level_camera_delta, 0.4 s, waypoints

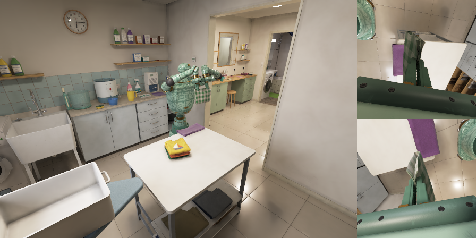R 197 409 1713, 14 96 -24, -50 28 82, 4. L 309 410 1784, 14 96 -25, 51 -28 -81, 4. Base. Camera 1637, -1 40 92, 100 2 0

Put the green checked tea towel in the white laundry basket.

R499500500500500500498 L500500500500500500498 B502462549
